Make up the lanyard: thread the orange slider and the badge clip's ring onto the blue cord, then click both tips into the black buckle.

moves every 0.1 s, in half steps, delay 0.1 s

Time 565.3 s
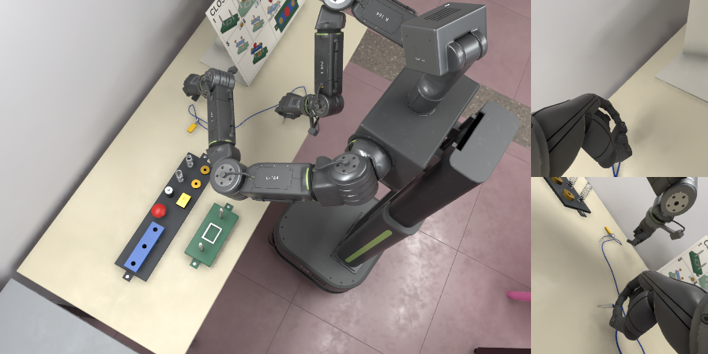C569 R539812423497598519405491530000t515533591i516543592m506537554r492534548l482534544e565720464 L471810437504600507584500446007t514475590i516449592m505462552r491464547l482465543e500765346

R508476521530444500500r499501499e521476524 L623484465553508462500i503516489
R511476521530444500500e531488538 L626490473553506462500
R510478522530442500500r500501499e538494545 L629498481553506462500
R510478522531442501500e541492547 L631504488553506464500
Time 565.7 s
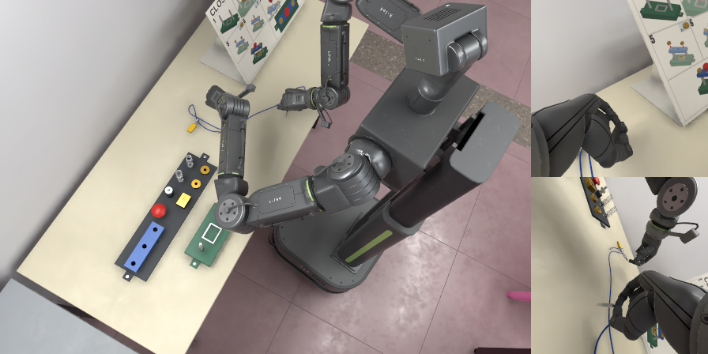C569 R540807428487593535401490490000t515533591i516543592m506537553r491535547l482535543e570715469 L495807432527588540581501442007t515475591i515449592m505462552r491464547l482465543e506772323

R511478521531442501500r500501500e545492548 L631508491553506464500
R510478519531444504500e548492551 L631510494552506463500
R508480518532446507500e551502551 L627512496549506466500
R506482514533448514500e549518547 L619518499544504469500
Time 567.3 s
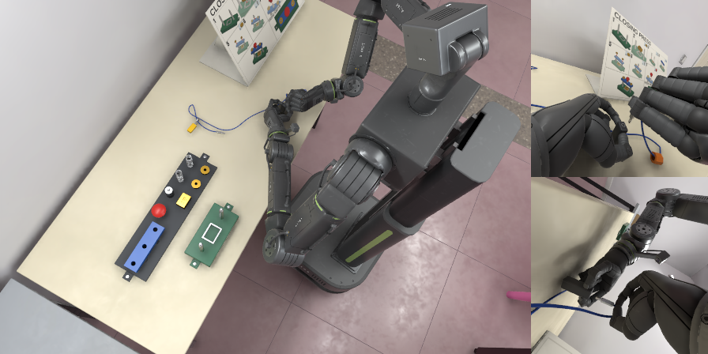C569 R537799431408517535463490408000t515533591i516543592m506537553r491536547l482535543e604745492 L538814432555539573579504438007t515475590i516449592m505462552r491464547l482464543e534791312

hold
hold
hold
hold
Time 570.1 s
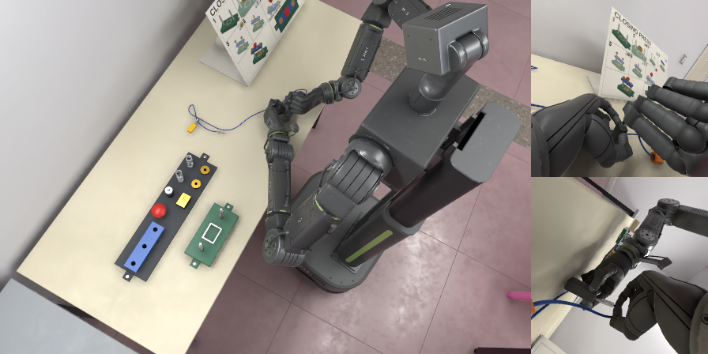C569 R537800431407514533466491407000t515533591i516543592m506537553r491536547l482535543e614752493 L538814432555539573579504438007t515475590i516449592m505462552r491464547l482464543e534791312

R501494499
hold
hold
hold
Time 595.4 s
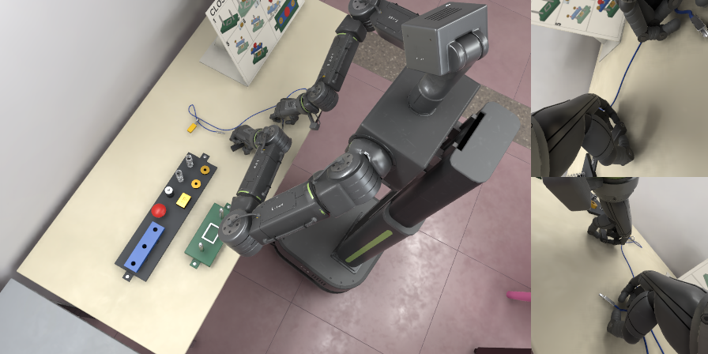C569 R538822421500600500401500515006t515526590i515553591m505537562r491534555l482533550e595758483 L503822399466592481551500414011t514478590i515445592m505464562r492466555l482467550e506769316

Lt500498500i501505500
R503500500 Lt500497500i500505500
Lt500498499i500503499
Lt501491496i502509495m500500498r500500498l500500498
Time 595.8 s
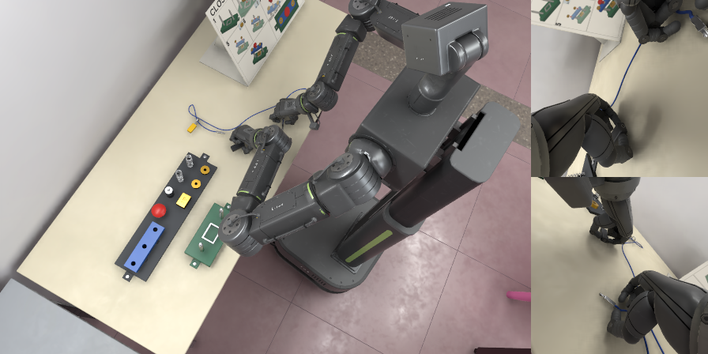C569 R538822421500600500401500514006t515526590i515553591m505537562r491534555l482533550e595758483 L503822399466592481551500414008t514476591i515449592m505464562r492466555l482467550e506769316

Lt502484492i503515490m500500497
Li503514491r500500497l501500498
Lt501486493i502514492m500500497l501499498
Lt501487494i501513493r500500498
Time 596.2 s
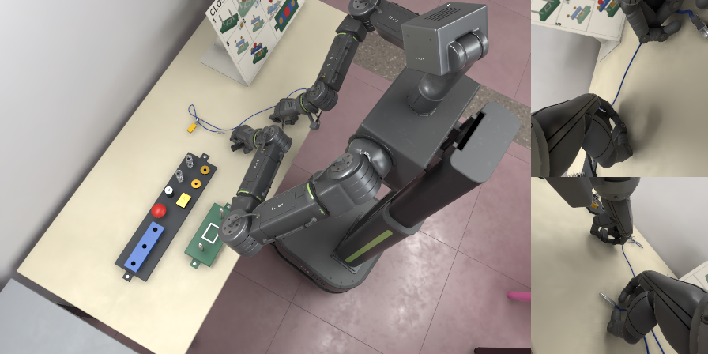C569 R538822421500600500401500514006t515526590i515553591m505537562r491534555l482533550e595758483 L503822399466592481551500414006t515475590i516449592m505464560r492466553l482467548e506769316

Lt501492497i501509496m500500497r500500498l500500498
Lt501490496i498510495r500500498l500500498
Lt503488494i496512493m500500497r500500498
Rt500504500i500496500 Li500512493r500500498l500500498
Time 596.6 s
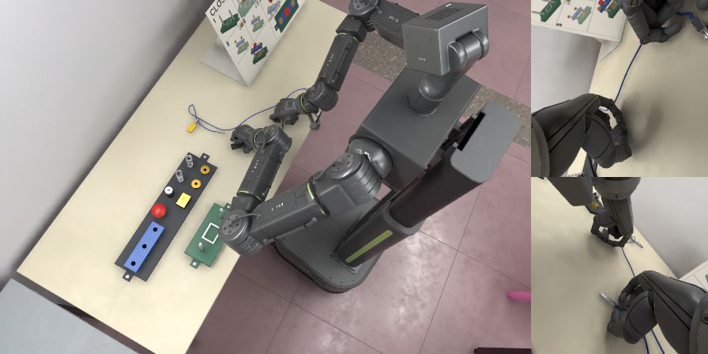C569 R538822421500600500401500514006t515526590i515553591m505537562r491534555l482533550e595758483 L503822399466592481551501414006t514475591i516449592m505464556r492466550l482466545e506769316

Lt501491496i501509496m500500498r500499498
Rt500504500i500496500 Lt501490495i501510494m500499498l500499498
Rt500503500i501495500 Lt501488494i501512493r500499499
Lt501492496i502509495r500499499
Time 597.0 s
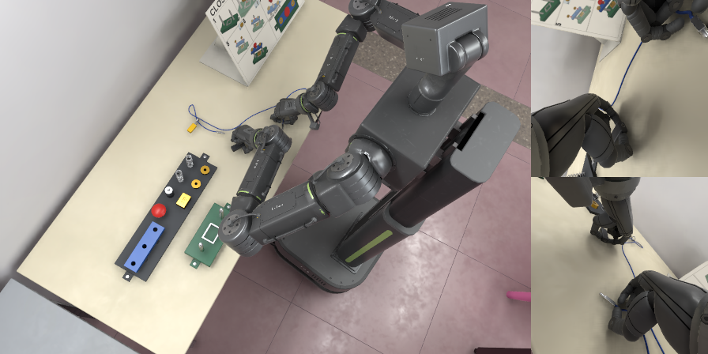C569 R538822421500600500401500514000t515530590i515549591m505537562r491534555l482533550e595758483 L503822399466592481551500414007t515475591i515449592m505463553r492466548l482466543e506769316

Rt500503500i501495500 Li501509496
Rt500503500i500496500 Lt501490496i499511495
Rt500504500i500496500 Lt501492497i500509496r499499499
Rt500504500i501496499
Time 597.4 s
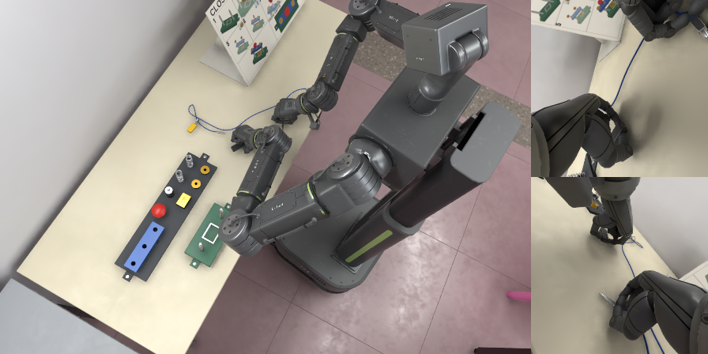C569 R538822421500600500401500514000t515533591i516544592m505537562r491534555l482533550e595758483 L503822399466592481551500414007t515475590i515449592m505463553r492465547l482465543e506769316

Rt500505499i501495498
Rt500504497
Rt501508495i501492495m500500498r500500498l501500498
Rt501511493i502489493m500500497
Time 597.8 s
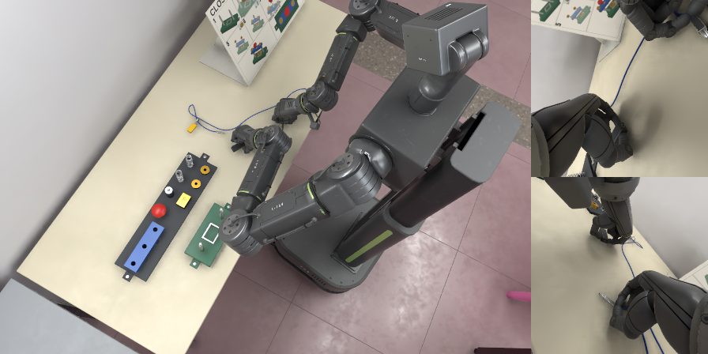C569 R538822421500600500401500514000t515533592i516544592m505537562r491534555l482533550e595758483 L503822399466592481551500414007t515475591i515449592m505463553r491464547l482465543e506769316

Rr500500497 Lt501490495i502511494
R501498501501498501500m500500497l501500498 L501498499501500499500t501491496i502509495
R504486504503494503500r500500498 L501484499507498493500
R506472508509486505500m500500497r500500498l500500498e499472513 L503468500515496484500t500492496
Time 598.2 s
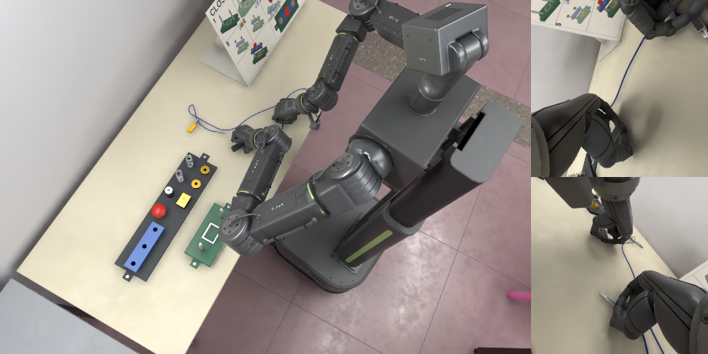C569 R538822422500600500401500514000t515533591i516543592m505537558r491534552l483533547e595758483 L503822399467592481551500414007t516475591i515449592m505463553r491464547l482465543e506769315

R509458511517472507500r500500498l500500498 L510458506524494470500
R511452515526460510500m500500497r500500498 L521458516533490460500
R511456518532452512500r500500498l500501498 L531466528540490452500
R508462518533448514500m500500498r500501498 L539474537542488449500e503490479
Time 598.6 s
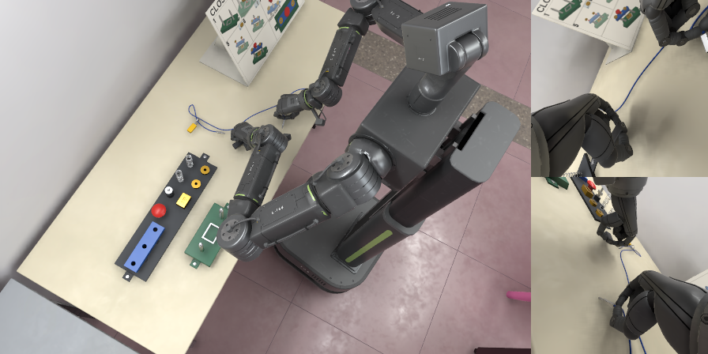C569 R538816423495600508400495500000t515533591i516543592m506537556r492533550l482533545e595752486 L504816400481598491554503416007t515475591i515449592m505463553r491464547l482465543e505765312

R508466518535446515500m500501498 L543482541544488448500t500491496i501510495e505498483
R507468519535446515500r500501499l500501499e507446517 L544486544544488448500t501489495i502512494
R507470519535448515500r500501499e507442517 L545486543544490448500t501487494i503513493
R508470518536448513500e511444518 L545488543544490448500t501485493i503515491
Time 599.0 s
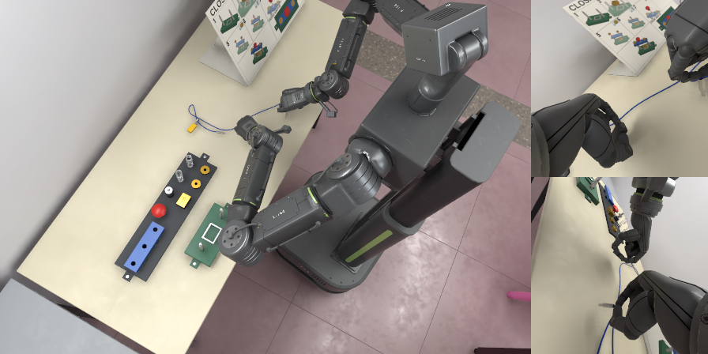C569 R539810427481595525406490468000t515533591i516543592m506538553r492534548l482534544e597744489 L512813408510598516561507421007t515475591i515449592m505463553r491464547l482465543e506765308

R510470519536448513500r500501499l500501499e515444516 L545488543542490449500t501483491i501516489
R510470519535448515500r500501499e522448517 L546490544542488449500t502482490i501517488
R508472518535448518500e538468520 L548490545544488451500
R508474515534450522500e556498521 L548492545544488448500
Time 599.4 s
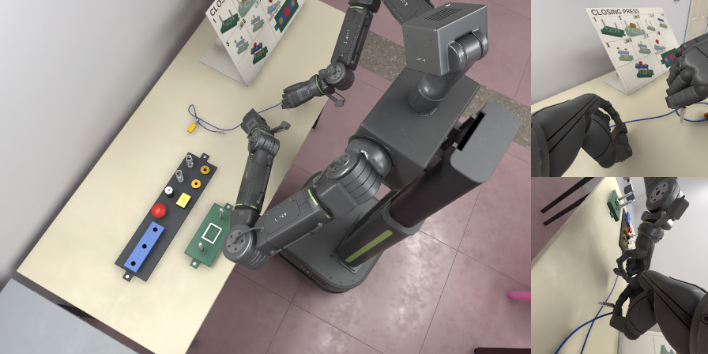C569 R540804431461585536424493435000t515533591i516543592m506538553r492535547l481535543e601733493 L522810417539581544569506428007t515475591i516449592m505463553r491464547l482465543e511770307

R506478511532454531500e568522520 L552498547542488449500
R503484505528458538500 L557506548540490452500
R500490500524462545500 L558516546535490461500
R498492496521466551500 L556520542528492469500t502483491i503516490
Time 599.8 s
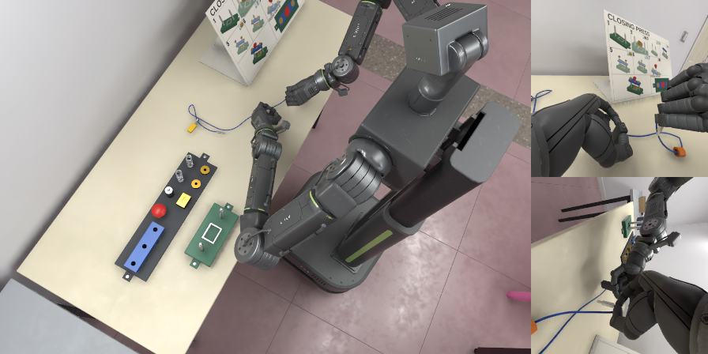C569 R539800433437568537446495416000t515533591i516543592m506538553r492536547l481535543e612737496 L531810426556553564574502433007t515475591i516449592m505463553r491464547l482465543e520781309

R497496495517468556500 L543524530517494481500t501486493i502514492
R497498495517468556500 L529524518509496490500t501487493i502513492
R498500493517468556500e556556491 L515518508t500491496i501508495m500499499
R497500492517468553500 Li499509495
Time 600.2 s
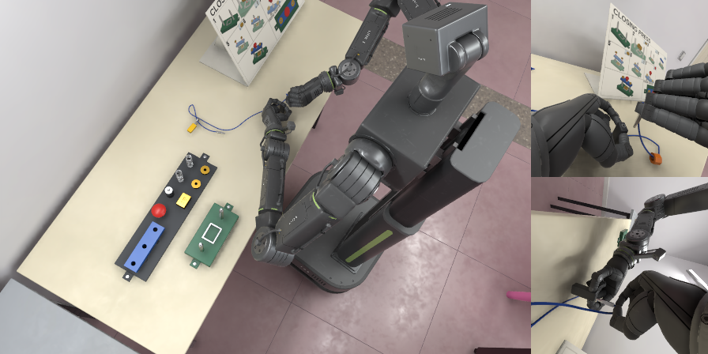C569 R538798432415544529463490408000t515533591i516543592m506538553r492536547l481535543e620746496 L538813432559540570576500436007t516475591i517450592m505463553r491464547l482465543e527788312

R497504492512474543500 L503502500500500500500
R498508493509480532500 Li501509495
L500498500
R501504496
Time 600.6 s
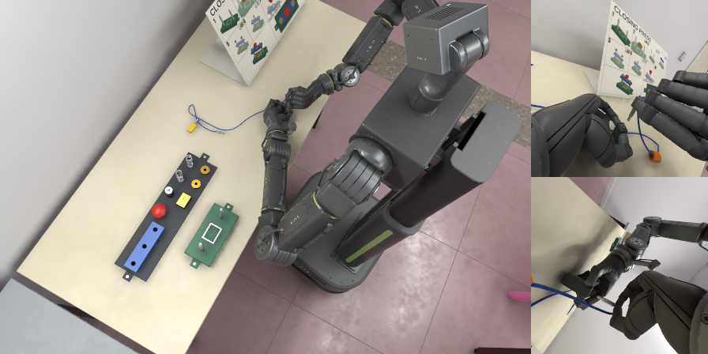C569 R537798431403518518480490402000t515533591i516543592m506538553r492536547l481535543e625752494 L538814432559539570577500436007t515475591i515449592m505462552r491464547l482465543e529788312

R500500497502498504500
hold
hold
R501498499
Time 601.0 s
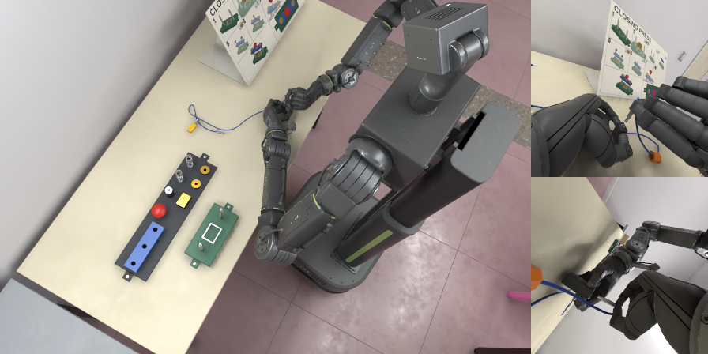C569 R537799431402514515483491402000t515533591i516543592m506538553r492536547l481535543e625753494 L538814432559539570577500436007t515475591i515449592m505462552r491464547l482465543e529788312

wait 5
R500498497
hold
hold
hold
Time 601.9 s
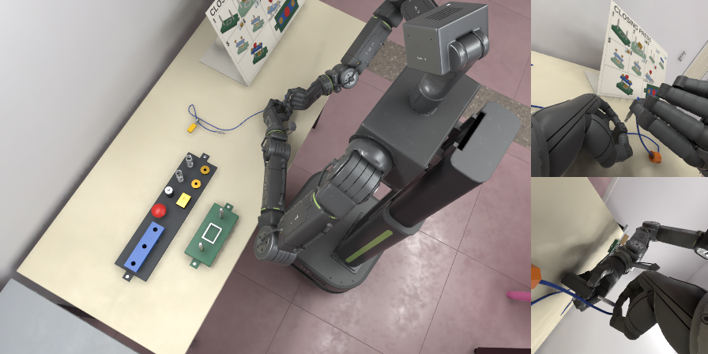C569 R536799431402514515483491402000t515533591i516543592m506538553r492536547l481535543e625753494 L538814432559539570577500436007t515475591i515449592m505462552r491464547l482465543e529788312

L501502499504500504500
L501504499507500507500
hold
hold
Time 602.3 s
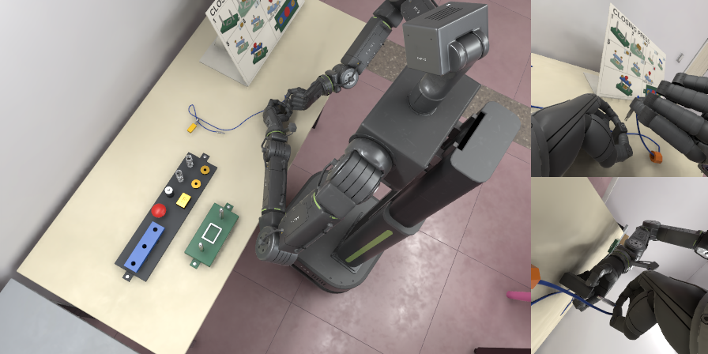C569 R536799431402514515483491402000t515533591i516543592m506538553r492536547l481535543e625753494 L538814432558539572576504436007t515475591i515449592m505462552r491464547l482465543e530789312

hold
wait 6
L500500500
hold
hold
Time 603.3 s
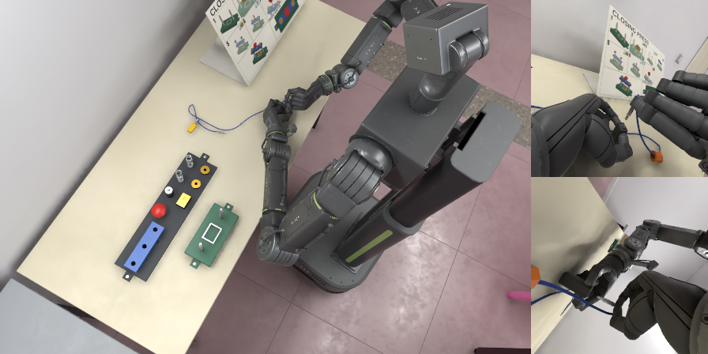C569 R536799431402514515483491402000t515533591i516543592m506538553r492536547l481535543e625753494 L538814432558538572577504436007t515475591i515449592m505462552r491464547l482465543e530789312

L501500499
hold
hold
hold
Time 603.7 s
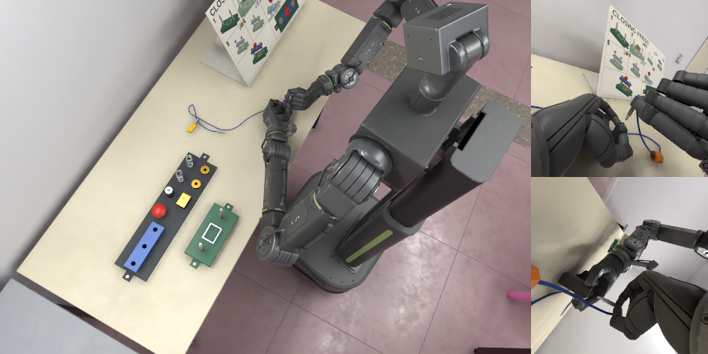C569 R536799431402514515483491402000t515533591i516543592m506538553r492536547l481535543e625753494 L538815432558538572577504436007t515475591i515449592m505462552r491464547l482465543e530789312

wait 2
R503502500499500499500
R503506500 L501502499
R501508501497500497500
R501508501496500499500 Li502510495
R501508501 Lt500489495i503511494
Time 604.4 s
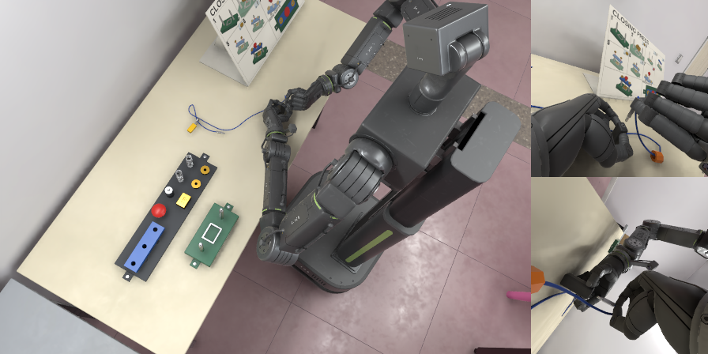C569 R537800431402515515483490402000t515533591i516543592m506538553r492536547l481535543e625753494 L538815432558538572577504436007t516475591i515449592m505462552r491464547l482465543e530789312

R501510501497500500500 Lt500487493i503513492
L501500499503500500500t499488494i501512493
Lt500487494i500513492
Lt500485492i503515491
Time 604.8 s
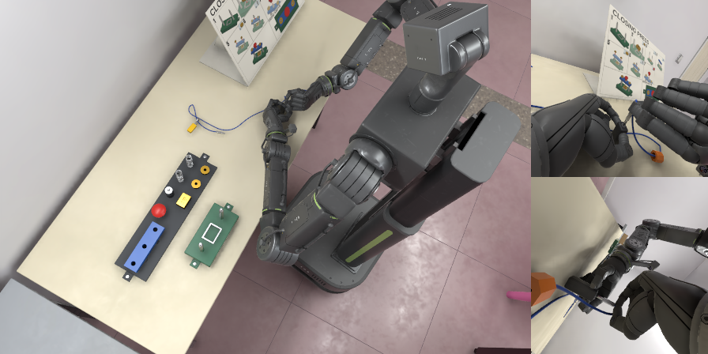C569 R537801431402515515483488402000t515533591i516543592m506538553r492536547l481535543e625754493 L538815432558538572576504436007t515475591i515449592m505462552r491464547l482465543e530789312

L501500499500500500500t501483492i503516490
Lt501482490i500517488
hold
hold
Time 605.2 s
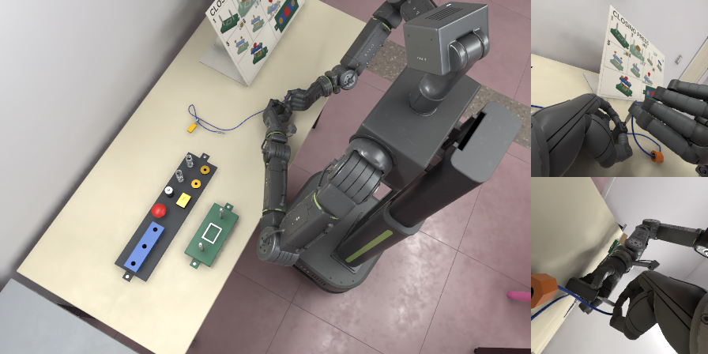C569 R537801431402515515483488402000t515533591i516543592m506538553r492536547l481535543e625754493 L538815432558538572577504436007t515475591i515449592m505462552r491464547l482465543e530789312

L501500501499500499500
R500498500 L501500501496500496500
R499496501 L500500503493500496500
R499498504 L499500501491500495500
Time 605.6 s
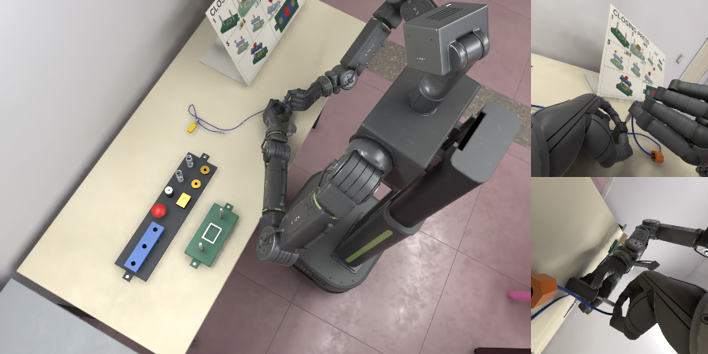C569 R537801431402515515483488402000t515533591i516543592m506538553r492536547l481535543e625754493 L538815432559538571577502436007t515475591i516449592m505462552r491464547l482465543e529789313

L499500501490500494500
R500500503 L499502501493500493500
L500502500494500495500
R500500500 L500502500496500496500
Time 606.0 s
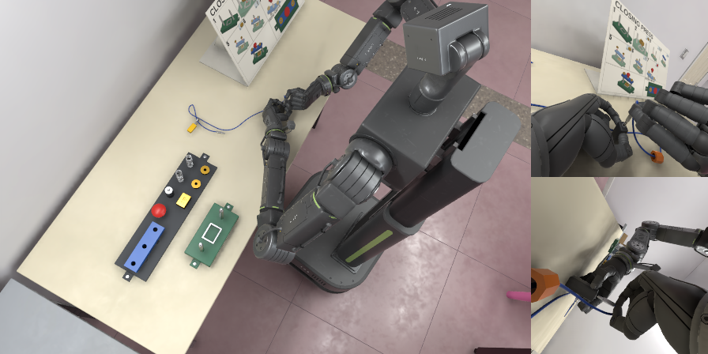C569 R536801432402515515483488402000t515533591i516543592m506538553r492536547l481535543e625754494 L538815433560540569577497436007t515475591i516449592m505462552r491464547l482465543e527788313

hold
hold
hold
hold
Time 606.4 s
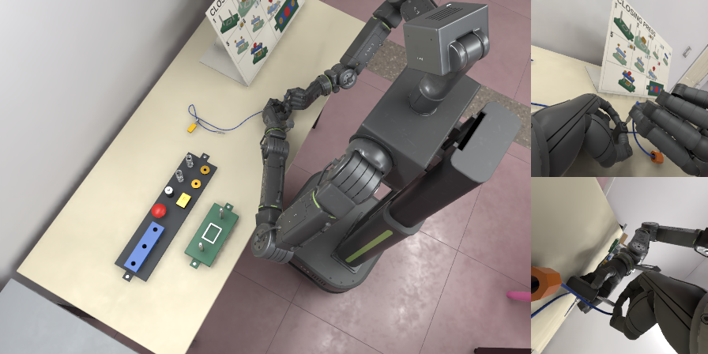C569 R536801432402515515483488402000t515533591i516543592m506538553r492536547l481535543e625754494 L538815433560540569577494436007t515475591i516449592m505462552r491464547l482465543e527788314

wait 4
R500500500
hold
R500502500
hold
R501502499
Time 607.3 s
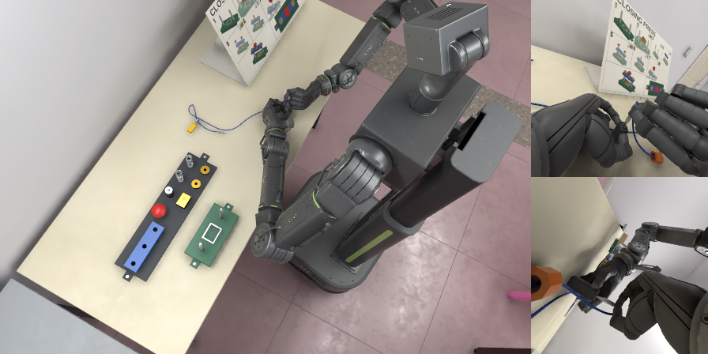C569 R536801432402515515483488402000t515533591i516543592m506538553r492536547l481535543e625754494 L538815433560540569577494436007t515475591i516449592m505462552r491464547l482465543e527788314

R501502499
R501502499
hold
hold
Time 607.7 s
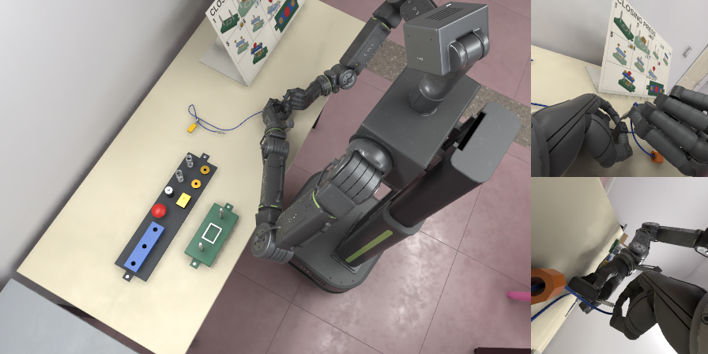C569 R536802432402515515483488402000t515533591i516543592m506538553r492536547l481535543e625754493 L538815433560540569577494436007t515475591i516449592m505462552r491464547l482465543e527788314

hold
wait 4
R501498499
R501496499 Lt502482490
R504496498500500503500
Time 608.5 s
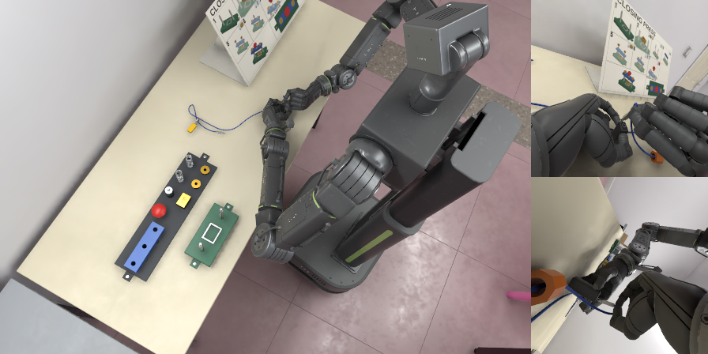C569 R536802432402515515483488402000t515533591i516543592m506538553r492536547l481535543e625754493 L538815433560540569577494436007t515475591i516449592m505462552r491464547l482465543e527788314

R507496498502500507500
R507498498500500508500
R504500498500500508500
R501500499
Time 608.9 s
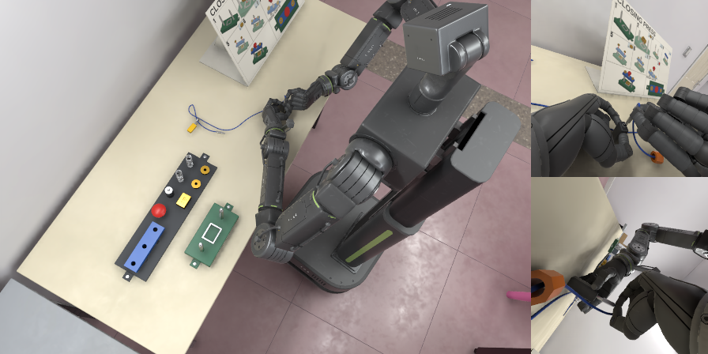C569 R537801432402512515484488402000t515533591i516543592m506538553r492536547l481535543e625754493 L538815433560540569577494436007t515475591i516449592m505462552r491464547l482465543e527788314

hold
hold
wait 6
R500500500
hold
